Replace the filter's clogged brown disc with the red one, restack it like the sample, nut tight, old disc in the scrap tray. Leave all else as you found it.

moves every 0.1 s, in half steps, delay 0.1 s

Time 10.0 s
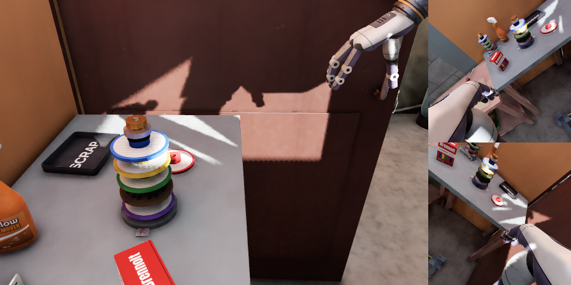C532 R575562407500600500400500501096t515488623i521606624m504606625r487607622l472604602e658515467 L576549300500600500600500499096t515512623i521394624m504394625r487393622l472396602e666534261

hold
Re510514488
Re524534470
Re536550454
R500500500e538556442
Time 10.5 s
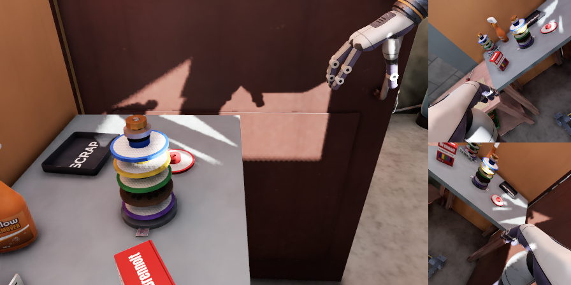C532 R575562407500600500400500501096t515488623i521606624m504606625r487607622l472604602e661518465 L576549300500600500600500499096t515512623i521394624m504394625r487393622l472396602e666534261

Re538554436
Re537552430
Re535550424
Re531546416
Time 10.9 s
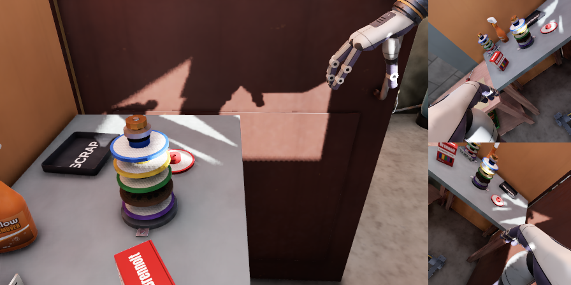C532 R575562407500600500400500501096t515488623i521606624m504606625r487607622l472604602e668529452 L576549300500600500600500499096t515512623i521394624m504394625r487393622l472396602e666534261

Re525538422
hold
hold
hold
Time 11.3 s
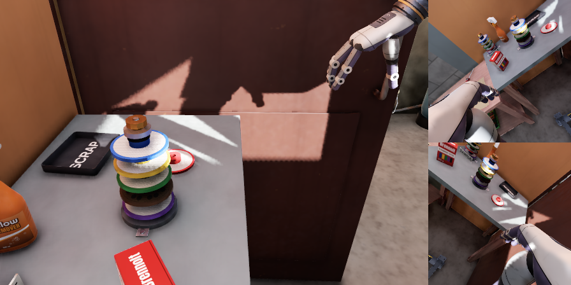C532 R575562407500600500400500501096t515488623i521606624m504606625r487607622l472604602e673536438 L576549300500600500600500499096t515512623i521394624m504394625r487393622l472396602e666535261

hold
B502500506
B507500520
B514500536
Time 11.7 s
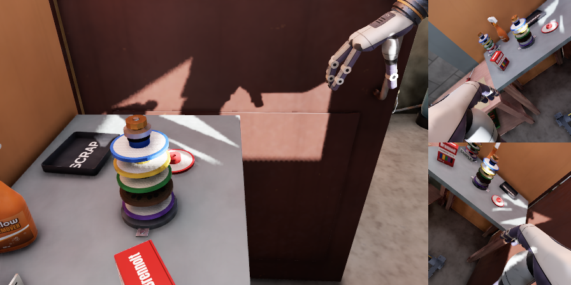C532 R574562406500600500400500500096t515488623i521606624m504606625r487607622l472604602e672536438 L576549299500600500600500500096t515512623i521394624m504394625r487393622l472396602e666535261

B519499550
B523498561
B525497568
B525496571
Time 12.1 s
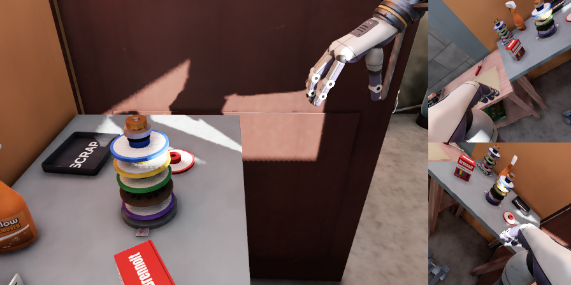C532 R558562387500600500401500484096t515488623i521606624m504606625r487607622l472604602e653536435 L577549281500600500599500516096t515512623i521394624m504394625r487393622l472396602e671535258

B523495568
B521495562
B517495552
B512495538
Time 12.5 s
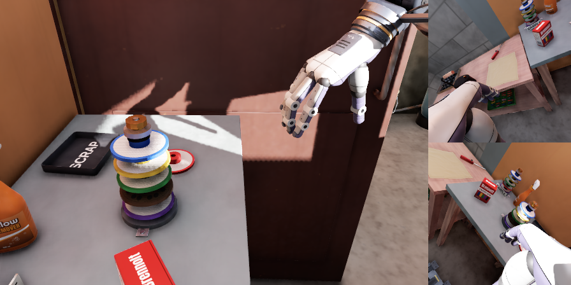C532 R544562362500600500406500465096t515488623i521606624m504606625r487607622l472604602e626536427 L583549262500600500594500535096t515512623i521394624m504394625r487393622l472396602e680535257

B507497523
B505498510
B511495507
B524489515
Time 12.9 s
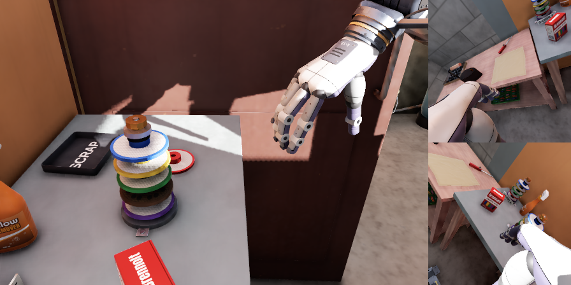C532 R540562354500600500409500459096t515488623i521606624m504606625r487607622l472604602e616536423 L585549257500600500591500541096t515512623i521394624m504394625r487393622l472396602e683535258

B538482525
B547476532
B551473534
B548474533
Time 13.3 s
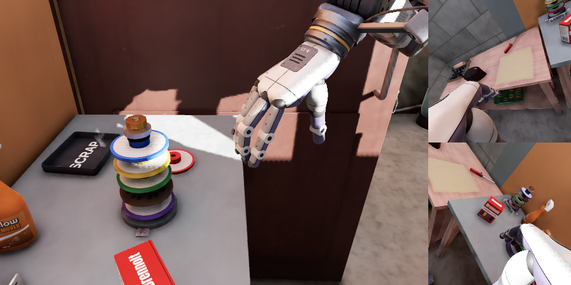C532 R522562344500600500412500452096t515488623i521606624m504606625r487607622l472604602e596536420 L574549251500600500588500547096t515512623i521394624m504394625r487393622l472396602e673535260

B541476529
B530481523
B517489513
hold
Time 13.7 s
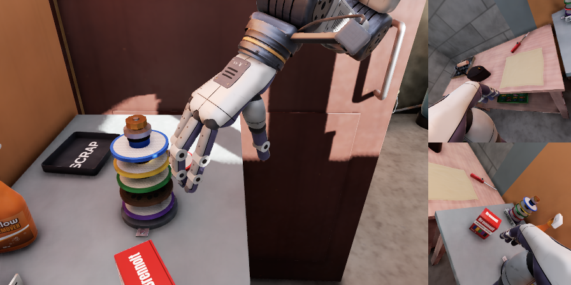C532 R503562334501600500416501446096t515488623i521606624m504606625r487607622l472604602e570536415 L563549245500600500584500554096t515512623i521394624m504394625r487393622l472396602e660535262

hold
hold
hold
hold
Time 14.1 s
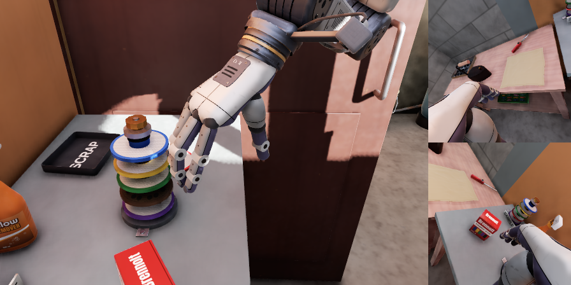C532 R504561334500600500416500445096t515488623i521606624m504606625r487607622l472604602e568536414 L564549245500600500584500554096t515512623i521394624m504394625r487393622l472396602e660535262

hold
B500500500
Ri501500500r500494501l500499500
Ri502500500m501500500r500467498l502482507
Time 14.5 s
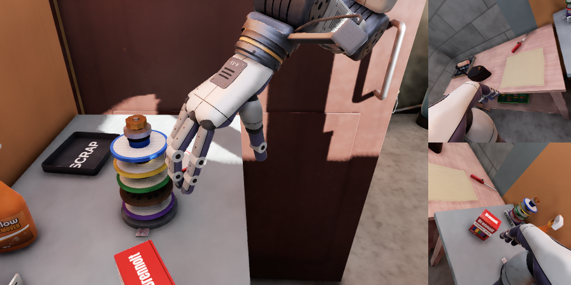C532 R503562334500600500416500446096t515488623i521606624m504606625r487607622l472604602e568536414 L563549245500600500584500554096t515512623i521394624m504394625r487393622l472396602e660535262

Rm502500500r502438474l505451500
Ri502500500m502500500r502444453l507437475
Rr503467451l505454453
Rr502492471l503482460
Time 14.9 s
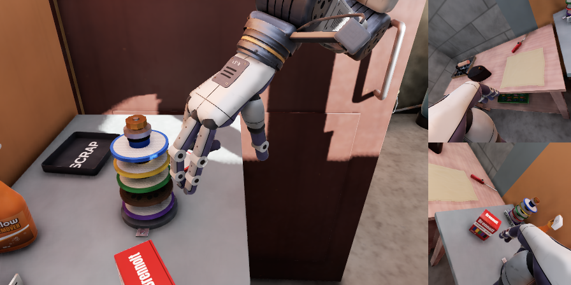C532 R504562334500600500416500446096t515488623i523605624m506606625r490543588l477545593e568536414 L563549245500600500584500554096t515512623i521394624m504394625r487393622l472396602e660535262

Rl500499479
Rl501500496
R500488500500502500500t500510501i500486501m500489500r500501496l501501496
R498462502500508500500t500512501i500485501m500488500
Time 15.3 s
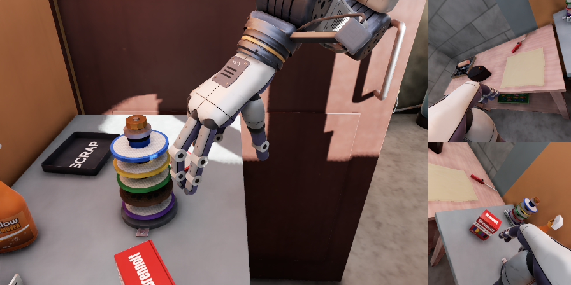C532 R504562334500600500416500446096t515488623i524605624m506606625r490539570l479538562e568536414 L564549245500600500584500554096t515512623i521394624m504394625r487393622l472396602e660535262

R490432506500514500500t500513501i500487500m500488500l500501498
R480410512500520502500t500512500i500489500m500488500
R464406524500526502500t500513500i500488500m500488500
R444418540498528502500t500512500i500488500m500488500
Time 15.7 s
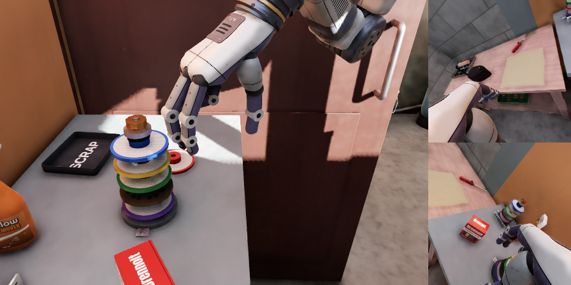C532 R501547336499600500411499455069t515504624i524586625m506590625r490540567l479539560e564536411 L564549245500600500584500554096t515512623i521394624m504394625r487393622l472396602e660535262

R426440551500528500500t500510500i500496500m500490500
R414464561500526500500t500504500i500497500m500495500
R408482563500524502500t500503500m500496500
R407494565500522502500t500501500i500498500r500500499
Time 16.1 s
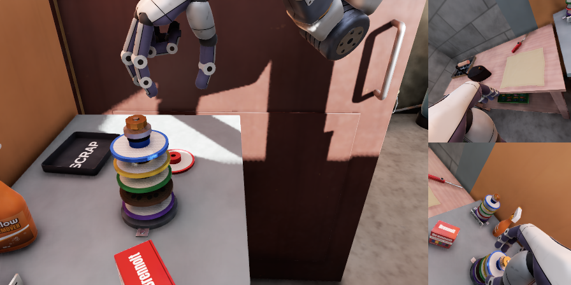C532 R486536347499600499404499473049t515515624i524578626m506579625r490540567l479539560e555534407 L563549245500600500584500554096t515512623i521394624m504394625r487393622l472396602e660535262

R416498557500518502500t500509499i499494499m500494499r500500498l500500498
R436500546500514502500t500502500i500498500m500498500r500500499l500500499
R458500530500510502500i500501500m500501500l500500501
Rt500497500r500500501l500500501
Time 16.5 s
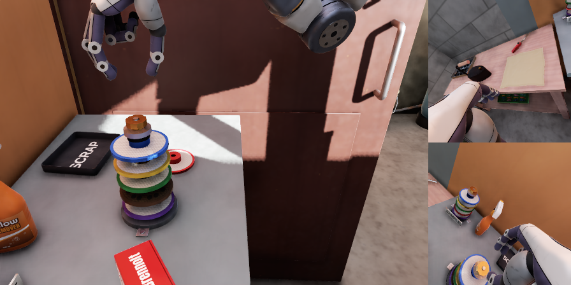C532 R470536358498600499401498485040t515520624i523574625m506575625r490540565l479539559e549530409 L563549245500600500584500554096t515512623i521394624m504394625r487393622l472396602e660535262

R496500504t500498500
hold
hold
R500506500500510500500
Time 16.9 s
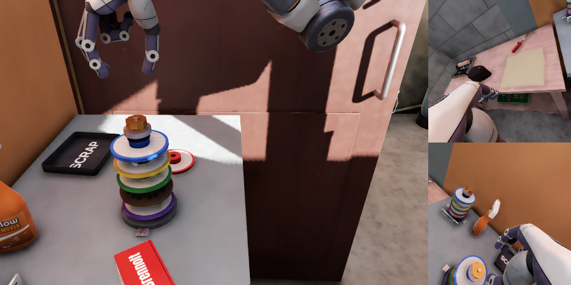C532 R469536359498600499401497486045t515517624i524577625m506577625r490540566l479539560e548530409 L564549245500600500584500554096t515512623i521394624m504394625r487393622l472396602e660535262

R500512500500520500500
R502518498500532500500
R502522498500540500500
R502524500500544500500
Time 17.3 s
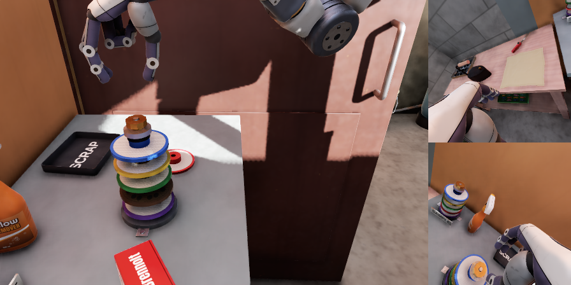C532 R469538359498600500400498499045t515517624i524577625m506577625r490540566l479539560e549531406 L563549245500600500584500554096t515512623i521394624m504394625r487393622l472396602e660535262

R502524502502546500500
R502524502502546500500
R502524500500546500500e502504462
R502524500500544500500
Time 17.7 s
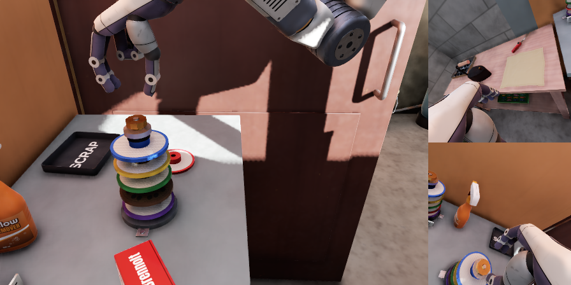C532 R469543359498600501406497534045t515517624i524577625m506577625r490540566l479539560e551534398 L563549245500600500584500554096t515512623i521394624m504394625r487393622l472396602e660535262

R502522502500540500500
R502518500500532500500
R500512500500522500500
R500506500502512500500
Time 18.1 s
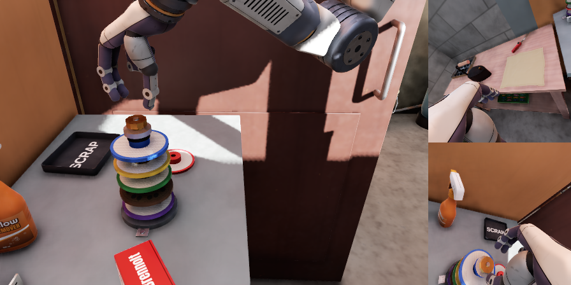C532 R470548359498600501418498557045t515517624i524577625m506577625r490540566l479539560e552534391 L563549245500600500584500554096t515512623i521394624m504394625r487393622l472396602e660534262

hold
hold
R500516500498500498500t500501500
R502528500t500507499i500497499m500497499r500500499
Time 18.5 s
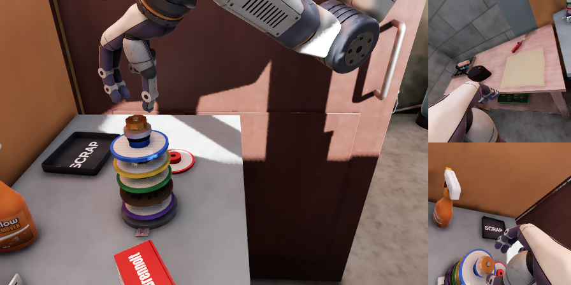C532 R470548359498600502420497560045t515517624i524577625m506577625r490540566l479539560e552534389 L563549245500600500584500554096t515512623i521394624m504394625r487393622l472396602e660534262

R502532502500500500500t500502500i500497500m500497500r499500500
R500528502t501508499i500496500m500496499r500500499l500500499
R500526500500502500500t500499501i500501501m500501501r500500501l501500500
R502522500t501508499i500497499m500497499r500500499l501500499
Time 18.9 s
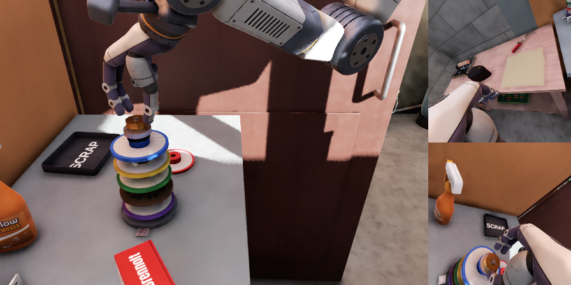C532 R470554359498600502420498560036t515523624i524573625m506574625r490540566l478539559e554535390 L563549245500600500584500554096t515512623i521394624m504394625r487393622l472396602e660534262

R500512500t500501501i500496500m500496501r500500501l500500501
R500504500500498500500t500510500i500488500m500488500
Rt499500501m500489501
Rt500501500i500491500m500491500
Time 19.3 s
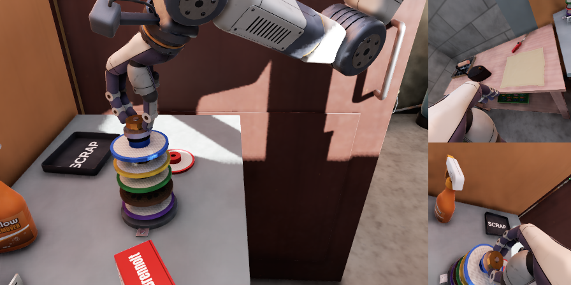C532 R470556359498600501420498560026t515526625i524568626m506567626r490540566l478539560e555536390 L564549245500600500584500554096t515512623i521394624m504394625r487393622l472396602e660534262

Rt502519494i498493497m500495497r500500498l501500498
Rt504537485i497486494m500489493r500500497
Rt506546476i497481491m499484490l501500497
Rt505537483i498482493m499487493r500500497l501500497
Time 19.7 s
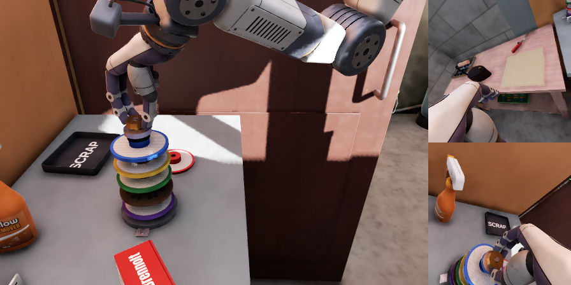C532 R470557359499600501420498560022t515529624i523567625m506565625r490540564l479539558e555536390 L563549245500600500584500554096t515512623i521394624m504394625r487393622l472396602e660534262

R498498500500496500500t504531487i498482494m500486494r500500497
R498498502500472500500t505532486i497480494r500500497l501500498
R498498502500444500500t506537483i497478493m500483493r500500497l500500498
R498498500500418502500t505541479i497476491m499482491l500500498e507494596
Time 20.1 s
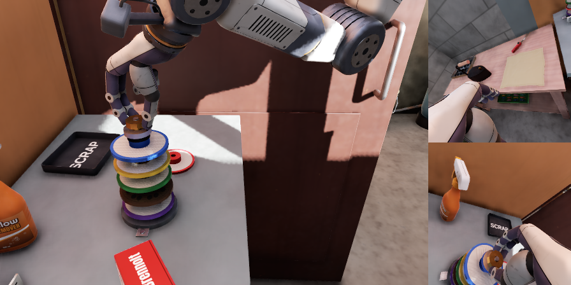C532 R470557359499600501413498550022t517529624i524568625m506564624r490540561l479539555e556536392 L564549245500600500584500554096t515512623i521394624m504394625r487393622l472396602e660534262

R496498498500400502500t502543477i497474490r500500497l500500498
R498498496500390500500m500484492l500501498
R500498496498390500500r500501498l500501498
R500498496498392500500t503540480i495476491m500484492
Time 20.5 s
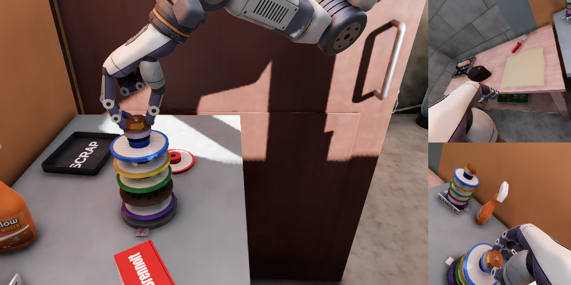C532 R470557360498600501401498484021t515530624i526567625m506564624r490540558l479540553e556533413 L563549246500600500584500554096t515512623i521394624m504394625r487393622l472396602e660535262

R502498496498390500500t504530488i496483495m499487495
R504498496498390500500t503511497i499495498m499495498
R504500498498392498500t503500500i502500500m500499500r500499501l500500501e442440534
R504500498500392498500i501500500
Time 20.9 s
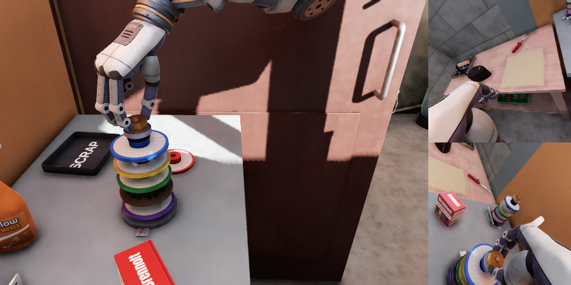C532 R469556360498600499440498420023t512529624i525568625m505566625r491541557l479540552e547520432 L563549246500600500584500554096t515512623i521394624m504394625r487393622l472396602e660535262

R504500498500396498500t502499500i500501500m501500500
R506498498498418498500t501498500i500503500m500502500
R506500498498448498500t501489500i500510500m500510500r500500502l500500501
R504500500500476500500t501486500i499511500m500513499l500500502
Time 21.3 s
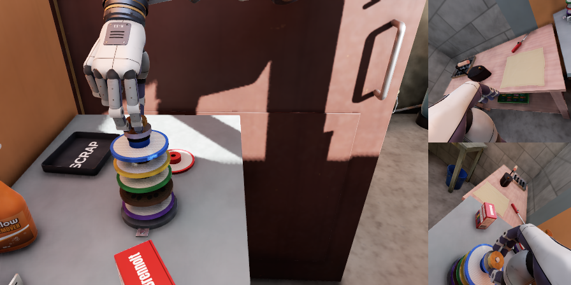C532 R470556359500600498499498400028t514526624i526570626m506568626r491540558l478540553e535512429 L563549245500600500584500554096t515512623i521394624m504394625r487393622l472396602e660535262

R502500500500492500500t501489500i498505500m501512499r499501504l501498503
Rt500496500m500503500r499500504l501498503
Rt500501500r500500504l501498503
R500500500r500501503l500500502
